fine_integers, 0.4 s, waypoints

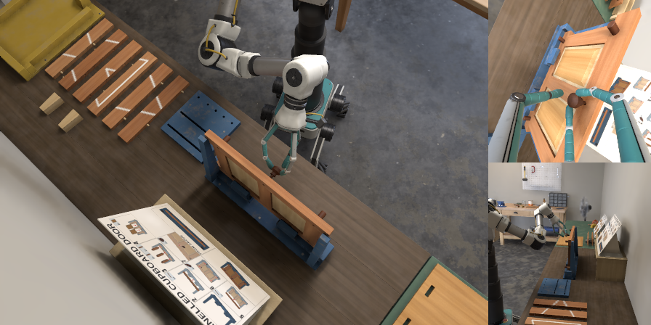R 630 102 1094, 59 1 -81, 75 -38 55, 29, tips 0 -21 199, 18 10 199, -19 10 200. Base. Camera 1041 252 2255, -31 -20 -93, -37 93 -8
63043,10173,109442,22368,15132,7455,2936,0,-2066,19928,1834,1012,19943,-1899,1035,19955,0,0,0

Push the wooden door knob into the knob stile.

63257,10088,109493,22364,15128,7462,1488,0,-2085,19933,133,915,19439,-101,745,19460,4,-1,0
